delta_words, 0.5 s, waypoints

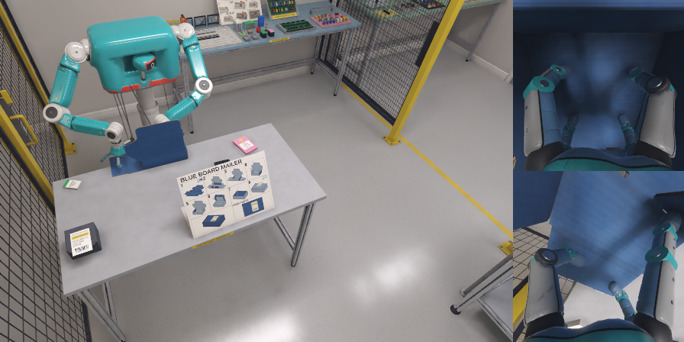R -657 1312 1238, -7 100 -3, 15 -2 -99, 46, tips 0 -30 111, 94 0 111, 0 30 111, -96 0 108. L -424 1320 1332, 0 100 0, 93 0 -37, 99, tips 0 56 123, 56 0 123, 0 -56 123, -55 0 123. Base. Camera 2185, 4 74 68, 100 -5 0

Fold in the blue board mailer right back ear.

R right 63 down 2 away 11 cw 12 open 1t500500500i507500493m500500499r500500500 L down 10 away 2 tipaway 1t500500500i498500501m500499501r491500499 B500500501
